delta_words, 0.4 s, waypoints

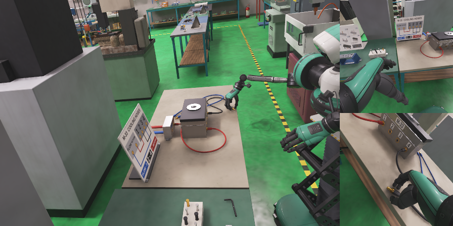R 329 866 1666, 2 100 -6, -96 0 -28, 28, tips 15 25 124, 24 68 126, 6 67 125, -10 40 66, -21 39 60. L 414 620 844, -4 86 51, 100 1 7, 96, tips 15 12 123, 21 -106 124, 4 -106 125, -13 -107 122, -28 -104 102. Base. Camera 880, -7 45 89, 99 14 0

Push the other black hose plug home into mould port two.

R right 1 away 1 tipaway 0 open 1t500501500i500500500m500501501l500500500 L left 1 away 1 tipaway 0 B500500500
